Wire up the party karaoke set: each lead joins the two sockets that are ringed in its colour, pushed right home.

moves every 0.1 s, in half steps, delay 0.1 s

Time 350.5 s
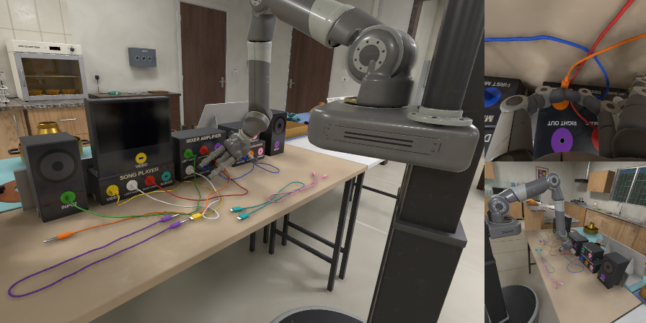C519 R483602523452582532441497420000t500490657i530620662m500506659r470620661e517450475

R494502502i500492506m500469476r500492506
R496500506i500492505r500492505
R498500508i500494504r500492505
R498502508r500493504
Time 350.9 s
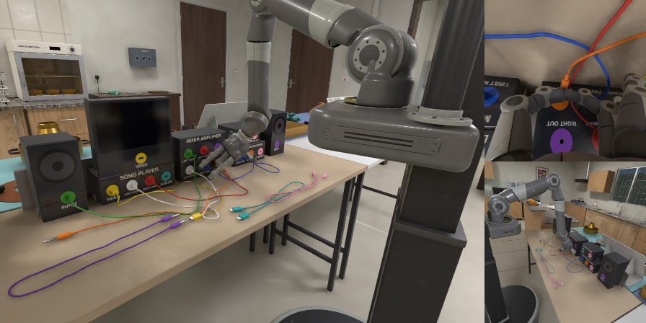C519 R482602523452581532441497419000t500490656i530609669m500506659r470611668e517450475

R494504506i500496502r500492505
R492502504r500492505
R492500504i500497502r500493504
R492498506i500496502r500496502
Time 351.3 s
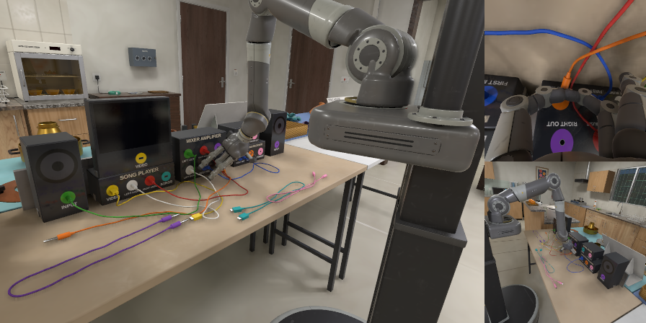C519 R481602524451581532441497419000t500490656i530603673m500506659r470604672e517451475

R492496508498502498500r500496502
R493498510i500499500r500496502
R493498512i500498501r500496502
R491500511i500497501r500495502
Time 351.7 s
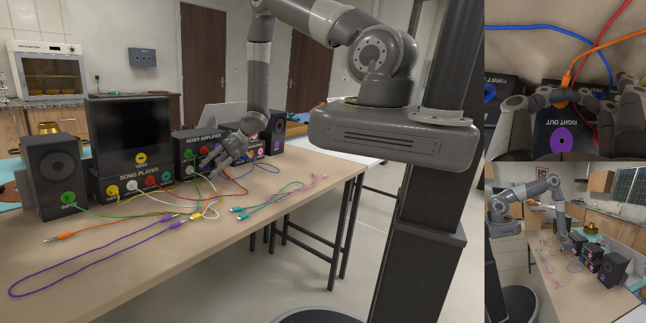C519 R481601524451581532442497418000t500490656i530600674m500506659r470601673e517451475

R491500511
Rr500494503
Ri500498501
Ri500498501
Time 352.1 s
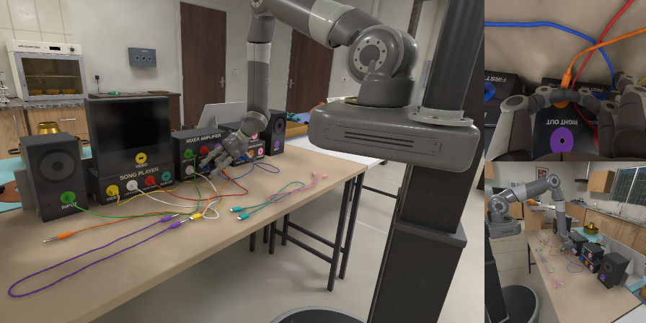C519 R480601525450581532443498418000t500490656i530597676m500506659r470600674e517451475

R492500508
hold
R494500506
R496500504
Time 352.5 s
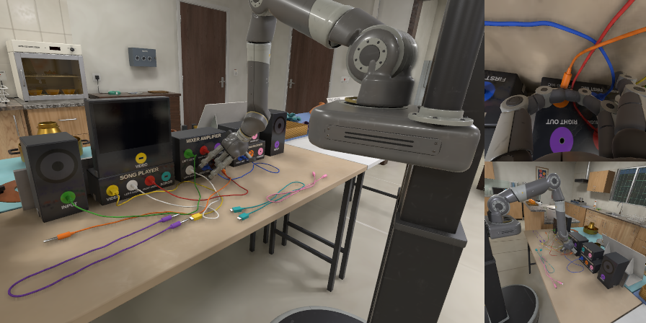C519 R480601525450580532443498418000t500490656i530595676m500506659r470599674e517451475

R500498500
R506496494
R511494489
R519490485
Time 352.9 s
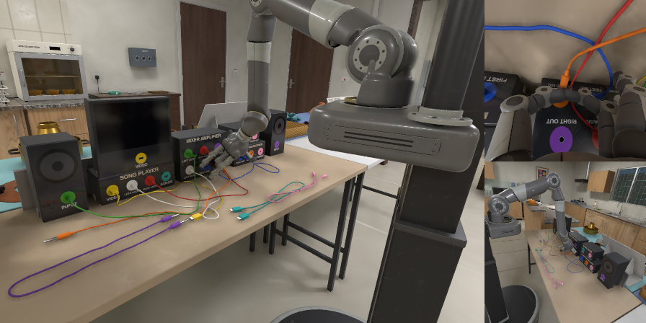C519 R481601524451581532442497418000t500490656i530595676m500506659r470597676e517450475

R523486481r500499500
R527484476
R527486476
R525486479
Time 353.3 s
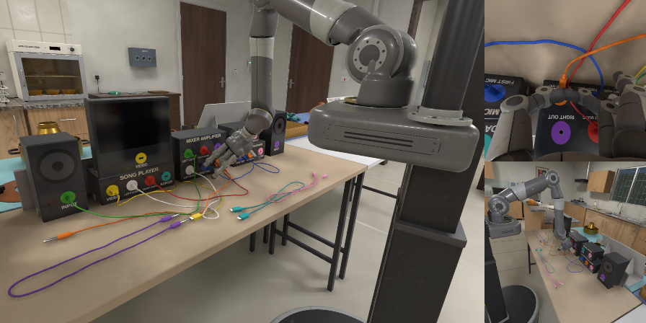C519 R486598520452582532441497419000t500490656i530595676m500506659r470594676e518446473

R521490483t500518487i500496501m500472477r500497501
R513492489t500514490i500492503m500476482r500491503
R506496494t500510493i500491503m500481487r500491503
Rt500506495i500491503m500487491r500491503
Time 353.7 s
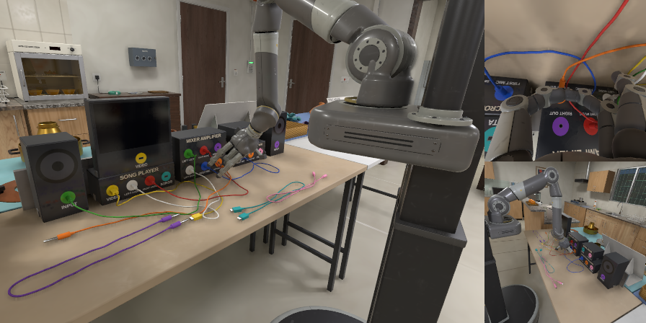C519 R491596516452582532441497419000t500490656i530591678m500506659r470591677e520443472

R502500498t500503497i500491503m500493495r500492503
Rt500499499i500491503m500499498r500492502
Rt500497500i500503499m500503500r500503499
Ri500516494r500516495
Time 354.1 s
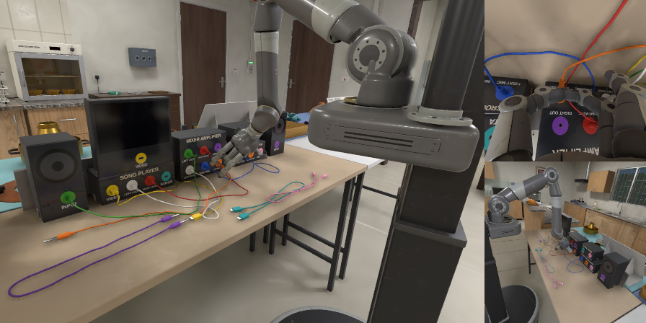C519 R491596516452582532441497419000t500488656i530580681m500506659r470580681e520443472

Ri500522491r500522492
Rt500507496i500521491m500488493r500520491
Rt500516490i500512494m500476482
R498504502500500502500t500513492i500507496m500481486r500508496
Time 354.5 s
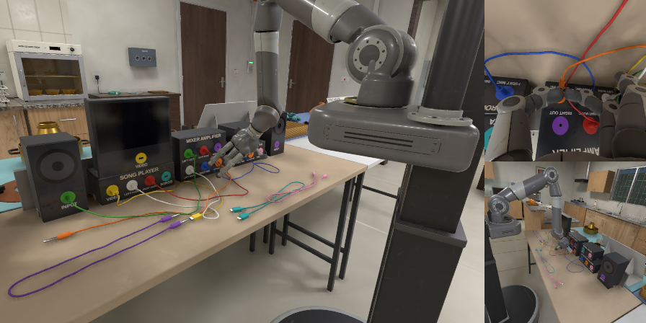C519 R491596516452582532441497419000t500486656i530597675m500508659r470597675e520443472

R494514504498502504500t500502497i500510493m500496495r500511493
R488524509496504506500t500491501i500516489m500512502r500516489
R483534511496504508500t500487503i500515489m500518504r500515489
R485536511496504506500i500511491r500510492
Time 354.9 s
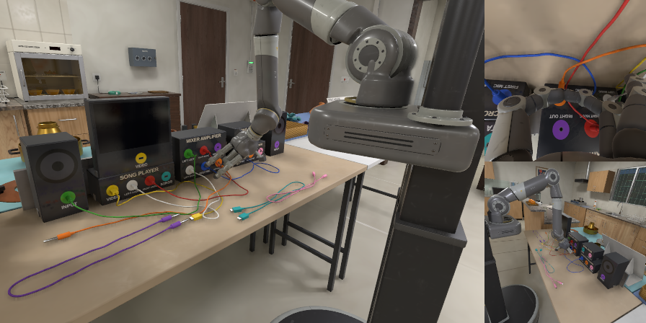C519 R490599517450581531440494420000t500486655i530614665m500507656r470615665e520446474

R487532511498504504500t500494502m500508502
R490524509498502504500m500501501r500502498
R494520506t500501500
R496514504m500498500r500501499
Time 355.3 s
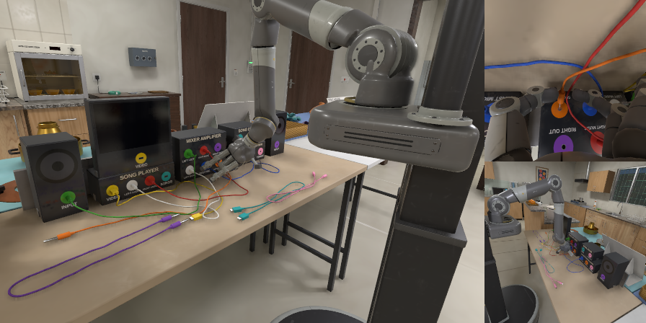C519 R487605519448580531438490422022t500477657i530624657m500522660r470624658e519454479

R496510502r500503497
R498506502t500501501m500498500r500503497
Rt500501501
hold
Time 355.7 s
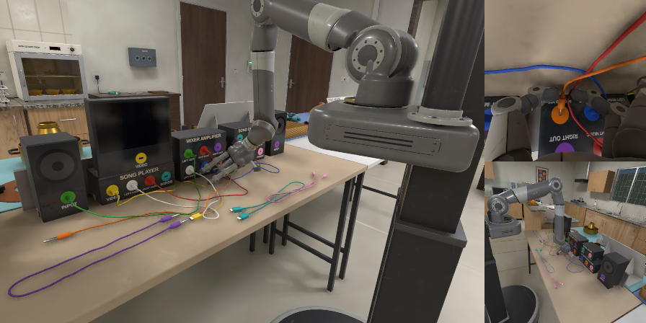C519 R486608520447579531438489422019t500478657i530625656m500520660r470623659e519456480

R500500500t500501500
Rt500501500m500499500
Rt500502500
hold
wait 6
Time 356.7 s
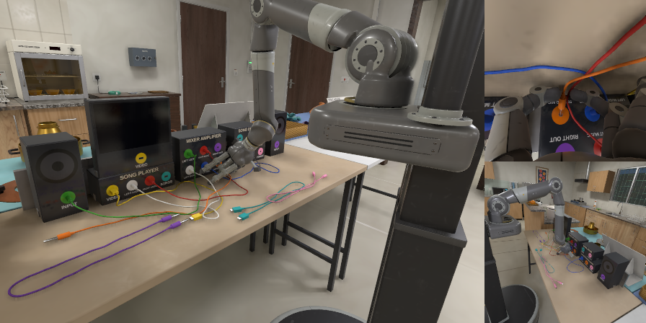C519 R486608520447579531438489422015t500480658i530625656m500519660r470622659e519457480

Rt500502500m500497500r500502498
Rt500504500m500495500
Rt500504500m500495500
Rt500504500m500495500r500503497
Rt500504500m500495500
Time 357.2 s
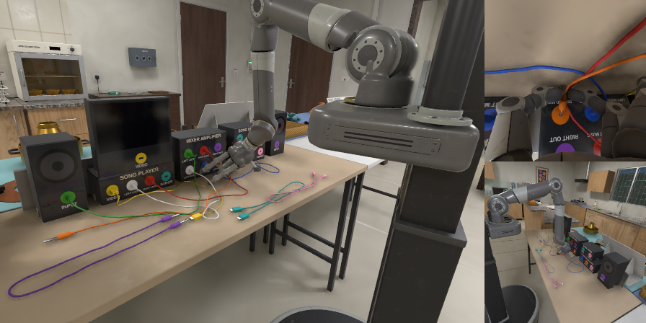C519 R486608520447579531438489422008t500483658i530625656m500514660r470621660e519457480

Rt500504500m500495500
Rt500500499m500498499
Rt500503497i500497503m500493496r500502498
Rt500506496i500493506m500489494r500498501
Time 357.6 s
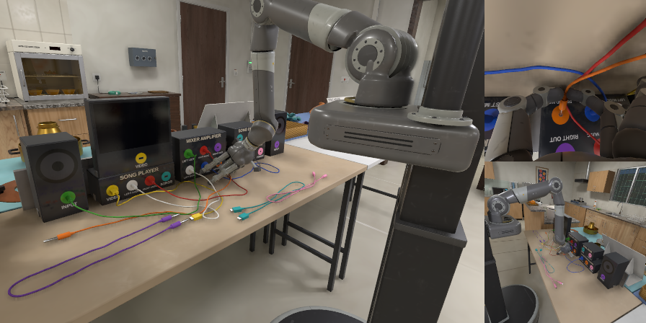C519 R486608520447579531438489422003t500485658i530625657m500511661r470621661e519457480

Rt500508496i500493506m500487493r500494504
Rt500507497i500492506m500489494r500493505
R500498498500500498500t500504498i500492506m500494497r500495503
R500494498498500496500i500492506r500499501
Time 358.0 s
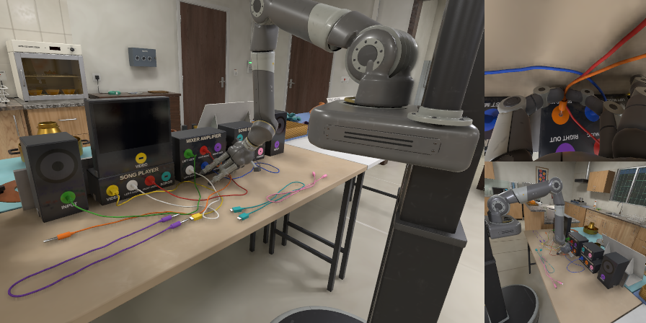C519 R486608520447579531438489422001t500486657i530618663m500510660r470610669e519457480

R502492498496500492500i500492505m500493496
R502488500496500492500t500505497i500492505m500491495r500503498
R502486500497500490500t500506497i500492505
R502486498497500488500t500504498i500492505m500494497
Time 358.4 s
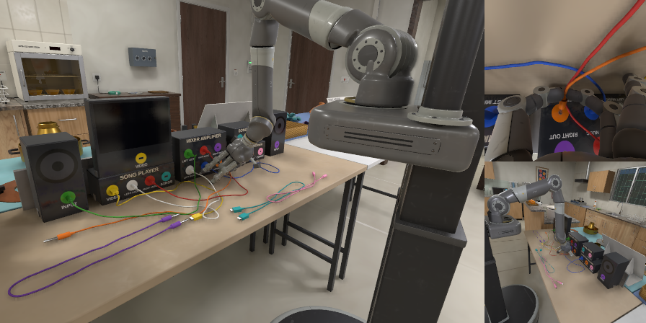C519 R486606519452583528438490422001t500486658i530607670m500510660r470608671e519453478

R500486498497500488500i500492505m500493496r500501499
R500488500497502490500i500493504m500493497
R498488500498502492500m500494497
R498490500
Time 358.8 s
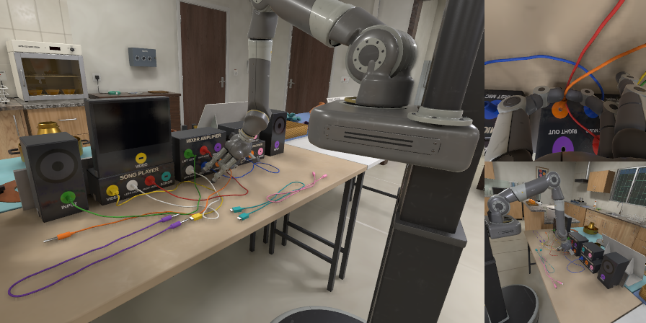C519 R487604519459587527436494423001t500486658i530598675m500510660r470604673e518449475

R498494502500500498500
Rm500492496
R498498502t500505498
Rt500505497m500491495
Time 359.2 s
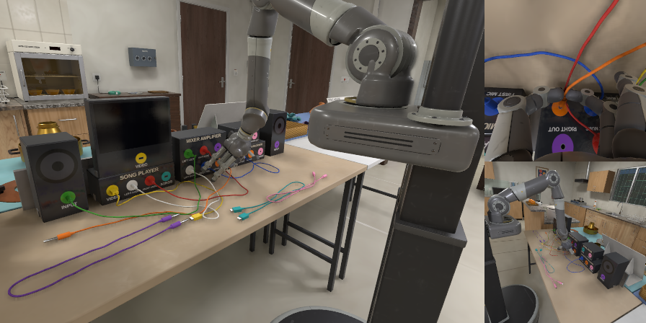C519 R486603519460588527436495423001t500486658i530597676m500510660r470603673e519447474

Rt500506497
Rt500507496m500489494
Rt500508496m500488493
R498500500502498500500t500508495m500487492
R496500502504498502500
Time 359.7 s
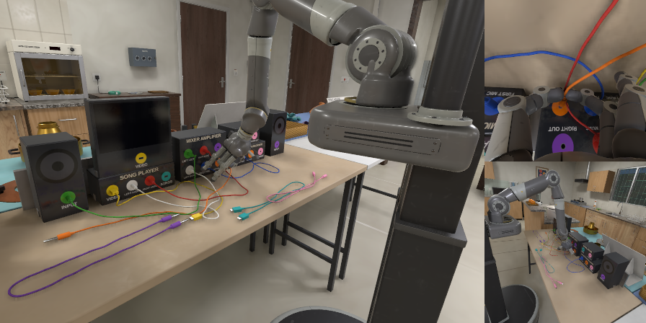C519 R486602520460588527436495423000t500486658i530597676m500510660r470603673e519447474

R496500504504498504500
R494498504504498504500t500508496m500487493
R492498506506498504500
R490500507506498506500
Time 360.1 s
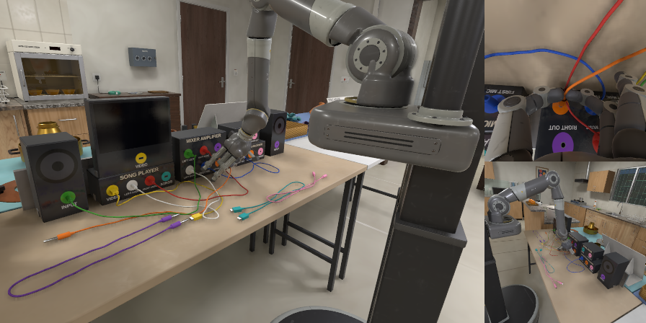C519 R486602520458586529437496422000t500486657i530597676m500509659r470603673e517448473

R490500507504498504500
R492500504502498502500
R494498502502498502500
hold
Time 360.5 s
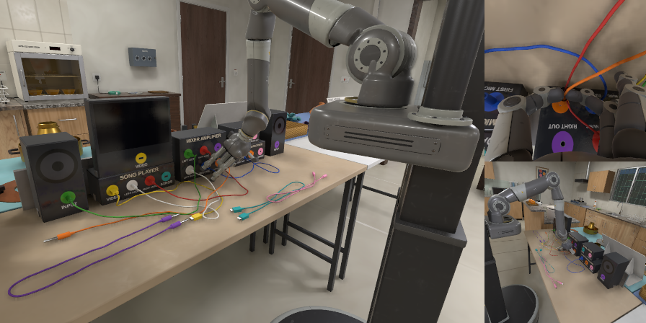C519 R485602521456584531438496422000t500486657i530597676m500509659r470603673e516449473

hold
R496498500
R496496500t500513492i500501499m500479487r500506496
R494496500t500520487m500470477
R492498502t500521486i500500499m500469476
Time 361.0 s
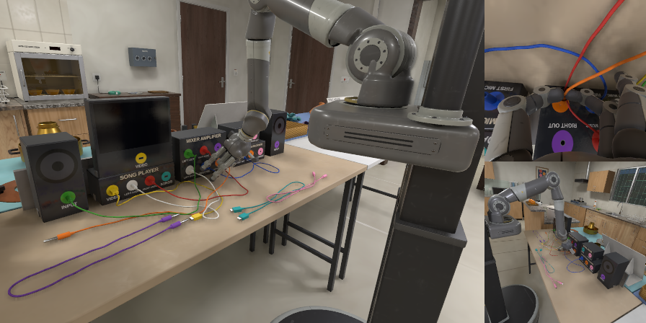C519 R485602521456584531438496422000t500486657i530597675m500509659r470604673e516449473

R490498505i500498501m500469476r500504497
R490496509r500503498
R489498511i500498501
R487500511
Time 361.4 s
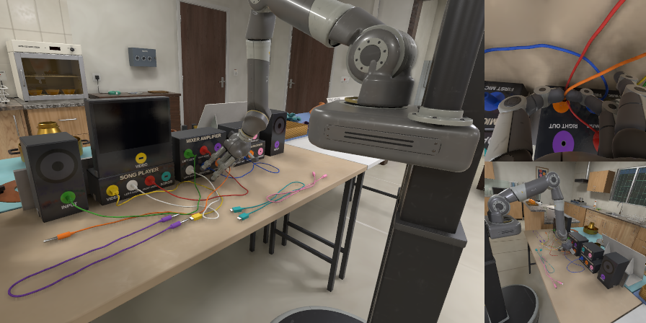C519 R485602522456584531438497422000t500487657i530596676m500509659r470604673e516449473

R482498509
R480498509
R478496509
R479494511
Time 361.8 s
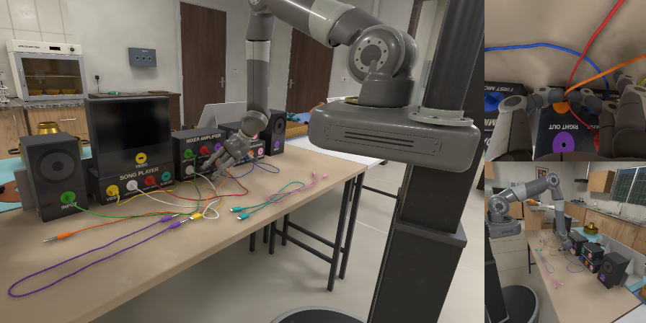C519 R484603522456584532437497422000t500487656i530595676m500509658r470605672e516450473

R479492515
R479492517
R477492519
R475494519
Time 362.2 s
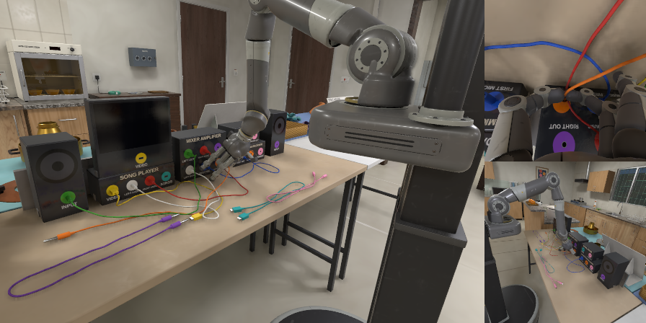C519 R484603523456584532437496422000t500487656i530595676m500509658r470605672e516450473

R475494517
R475492515
hold
hold
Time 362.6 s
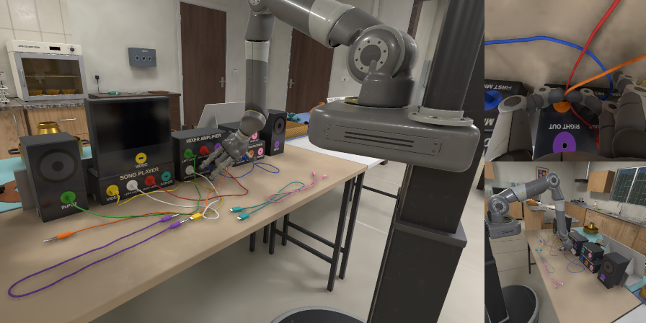C519 R483603524456584532437497422000t500487656i530595676m500509658r470605672e516450473

R477490513
R475490515
R473490518
hold
R475490517
hold
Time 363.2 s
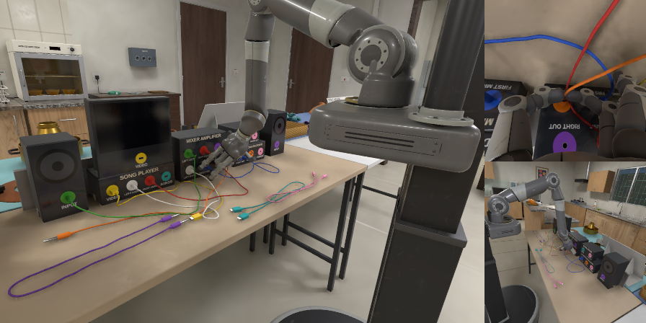C519 R483603524456584532437496422000t500487656i530595676m500509658r470605672e516450473

hold
R481492513
R486494509
R494496504500498500500
R500498500
R502500498
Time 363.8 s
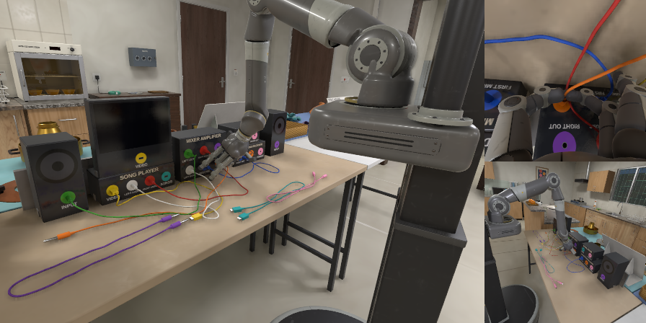C519 R483603524456584532437497422000t500487656i530595676m500509658r470605672e516450473

R502500498
hold
hold
R500500498500500502500t500516489i500503499m500473480r500505496
